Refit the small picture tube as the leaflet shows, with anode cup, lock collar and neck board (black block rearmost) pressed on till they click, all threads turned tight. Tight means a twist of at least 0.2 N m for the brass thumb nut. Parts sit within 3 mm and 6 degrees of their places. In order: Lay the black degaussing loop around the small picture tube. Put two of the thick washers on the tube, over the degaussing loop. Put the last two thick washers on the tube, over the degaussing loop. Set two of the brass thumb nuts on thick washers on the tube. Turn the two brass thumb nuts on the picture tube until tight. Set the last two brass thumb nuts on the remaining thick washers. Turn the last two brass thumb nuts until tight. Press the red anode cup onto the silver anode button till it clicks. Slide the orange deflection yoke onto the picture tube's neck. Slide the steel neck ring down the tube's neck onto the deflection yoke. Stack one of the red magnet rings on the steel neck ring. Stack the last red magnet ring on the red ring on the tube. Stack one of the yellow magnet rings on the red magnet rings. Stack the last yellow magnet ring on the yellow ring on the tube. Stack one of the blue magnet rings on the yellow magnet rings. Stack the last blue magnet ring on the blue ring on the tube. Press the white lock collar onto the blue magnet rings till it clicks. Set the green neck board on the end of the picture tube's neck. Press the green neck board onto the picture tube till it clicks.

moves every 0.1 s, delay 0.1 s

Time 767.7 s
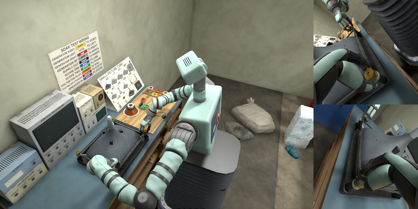C539 R486743490500600499419499442013t524535599i520557605m505563606e537727565 L447744416500600500462500407036t513485604i520437606m506436605e493695352

Rt489483500
Rt499504500i500501500
Rt503512500
Rt505512500
Rt503507500
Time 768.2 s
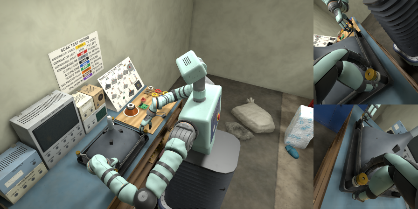C539 R486744491500600500419500442041t510510604i520563605m505564605e537727566 L447744417500600500462500407036t513485604i520437606m506436605e493695352

hold
R502496501500502500500 L501497501
R502490500500506500500 L501494500500502500500
R501483501500510500500e491495496 L501490500500503500500
R500476505500515500500e487490497 L501487500500504500500
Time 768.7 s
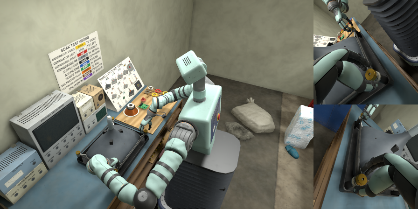C539 R486742491500600500415500447036t512515604i520563605m505564605e535726565 L447742417500600500461500408036t513485604i520437606m506436605e492694352

R500475515500514500500e491487506 L501484499500504500500
R498484534500506500500e509489521 L500482498500503500500
R497493549500498500500e527493532 L498481495
R497498555501493500500e534495532 L497482492500498500500
R496501555501492500500 L496486489500495500500
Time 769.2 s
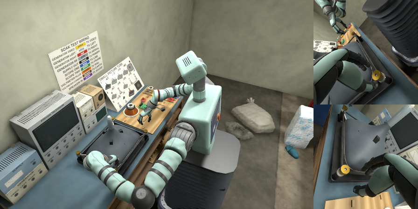C539 R484734507500600500410500456036t512515604i520563605m505564605e543721577 L445734415500600500457500410036t513485604i520437606m506436605e491688352

R496501553500492500500 L495491488500493500500
R495501553500492500500 L494493489499492500500
R495501554501492500500e527494515 L495493490499493500500
R496501554501492500500e522495511 L496493489500493500500
R496502554500492500500 L496493490500493500500
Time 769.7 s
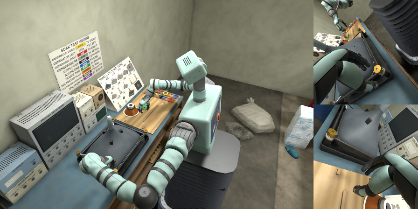C539 R481735537500600500418500443036t512515604i520563605m505564605e559717587 L442730409500600500469500405036t513485604i520437606m506436605e495684349

R496502554500492500500 L496494490500493500500
R496501554501492501500 L495494490500493500500
R496500554501492501500e502493505 L495494489499493500500
R496500554501492500500e496493503 L496494489499493500500
R495501554501492500500 L496494490500493500500
